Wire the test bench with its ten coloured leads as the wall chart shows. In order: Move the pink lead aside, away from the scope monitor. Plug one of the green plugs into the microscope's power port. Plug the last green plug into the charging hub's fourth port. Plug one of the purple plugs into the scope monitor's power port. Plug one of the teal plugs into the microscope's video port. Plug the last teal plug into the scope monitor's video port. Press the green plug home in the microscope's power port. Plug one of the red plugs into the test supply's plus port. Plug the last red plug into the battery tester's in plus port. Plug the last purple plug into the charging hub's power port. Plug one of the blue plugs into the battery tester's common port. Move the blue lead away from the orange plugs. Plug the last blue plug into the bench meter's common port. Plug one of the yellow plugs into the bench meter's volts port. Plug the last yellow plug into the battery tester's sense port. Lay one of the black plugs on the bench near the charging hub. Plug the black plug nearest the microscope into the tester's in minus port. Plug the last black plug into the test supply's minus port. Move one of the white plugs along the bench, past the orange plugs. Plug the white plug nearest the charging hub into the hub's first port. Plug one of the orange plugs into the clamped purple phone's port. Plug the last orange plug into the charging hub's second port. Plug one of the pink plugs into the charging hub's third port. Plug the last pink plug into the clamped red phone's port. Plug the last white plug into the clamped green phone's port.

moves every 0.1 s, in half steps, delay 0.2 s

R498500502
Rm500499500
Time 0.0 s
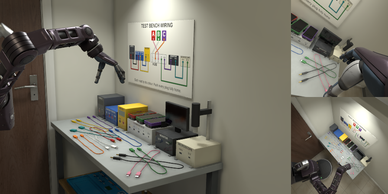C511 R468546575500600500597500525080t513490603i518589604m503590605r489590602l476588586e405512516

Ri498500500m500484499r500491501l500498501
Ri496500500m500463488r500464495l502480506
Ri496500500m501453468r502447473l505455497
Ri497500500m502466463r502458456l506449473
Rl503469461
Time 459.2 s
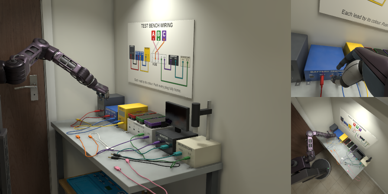C511 R439593721500592540599495511009t513524604i513555605m506537562r492534555l482532550e359522695

R394542532490436504500e445570501
R418532518492454503500e463548498
R448522507494472503500e482530499
R480508499498488502500
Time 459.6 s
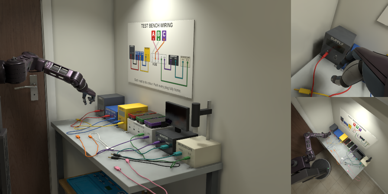C511 R415602733482595526578497562009t513524604i513555605m506537562r492534555l482532550e344539697

hold
R500498498
hold
hold
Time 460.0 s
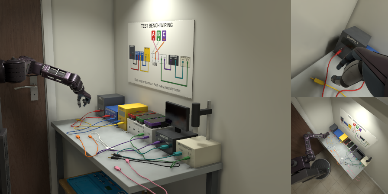C511 R408605734478595521570500572009t513524604i513555605m506537562r492534555l482532550e341542697

hold
hold
R499498496
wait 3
Rt500499500i500501500
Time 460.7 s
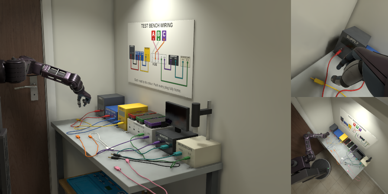C511 R408605734478595522570500572009t513524604i513555605m506537562r492534555l482532550e341542697

R499498496
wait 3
R495526497500494500500
R493552497500488500500
R495558495500486500500
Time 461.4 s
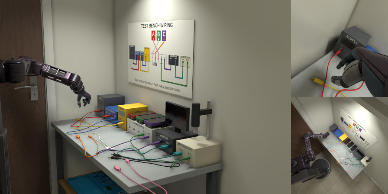C511 R408605733478595522570500572010t513523604i513555605m506537562r492534555l482532550e341542697

R495546497500488500500
R497524496
R497508496
R497500496
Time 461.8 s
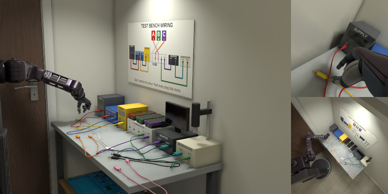C511 R408616733476595519564500577010t513523604i513555605m506537562r492534555l482532550e344551697

hold
hold
R484518511500502500500t500503500i500498500
R471536521502504500500t501508498i501494498m500500498r500500498l500501499
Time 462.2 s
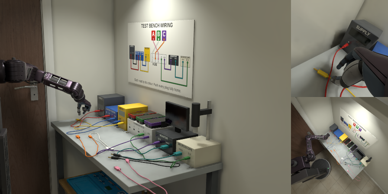C511 R407617733476595519563500578010t513523604i513555605m506537562r492534555l482532550e344552696

R473542519502504500500t501500500i499500500m500500501r499500500l500500501e487518496
R483538509t500498501i499502501m500500501l500500501e500518498
R492530503t499496501r500500501e504522497
R498522498
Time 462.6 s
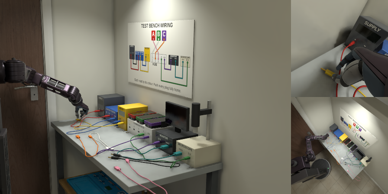C511 R403624736476595520565500576006t513526604i513553605m506537562r491534555l482533550e341555696

R498512498
hold
hold
Rt500505500i501494500
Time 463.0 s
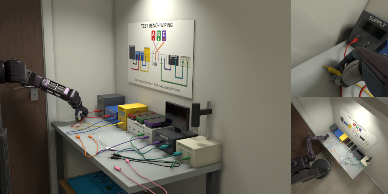C511 R403627737476595521565500576009t513524604i512555606m506537562r492534556l482533550e341558695

hold
Ri501493500
Rt499506500i500493500
Rt499506500i500493500
Rt499507499i501492498
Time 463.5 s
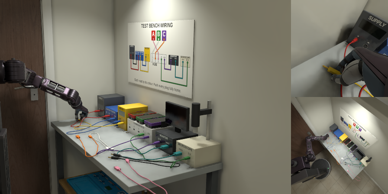C511 R403627736476595521565500576006t514526605i513551606m506537562r492534556l482533550e342558695

Rt499506498
Rt500511497i502491497m500500498r500500499l500500499
Rt500516495i502487495m500500497r500500497l500500498
Rl501500498
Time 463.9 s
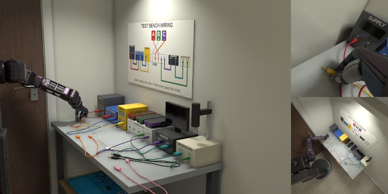C511 R403627736476595520565500576002t514526606i514546606m506537562r492534556l482533550e342558695

Rt500517494m500500497l501500498
Rr500500498l501501498
Ri502487495m500500497r500500498
Rt500516495r500500498l500500498
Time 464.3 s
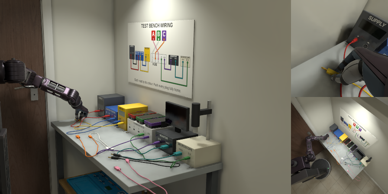C511 R403627736476595520565500576002t514526606i514544606m506537560r492534553l482533548e342558695

hold
Rm500500498r500500498l500500498
R494498503t501521492i504481491m500500498r500500498
R487486506t501524491i504479489m500500498
R482466501t502524491i504478489m500500498r500501498l500501499e488464504
